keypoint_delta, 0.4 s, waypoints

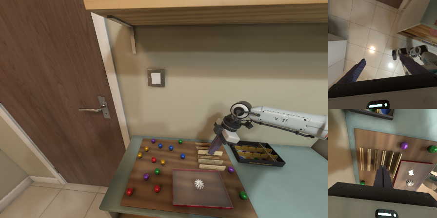R 240 466 375, -24 97 2, -9 0 -100, 1. L -445 334 -47, 0 100 0, 93 0 36, 128. Base. Head -21 30. Camera 529, 0 50 87, 100 0 0

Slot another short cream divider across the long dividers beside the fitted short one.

R557469498514500520496500515 L500500500 B500500500 E500500
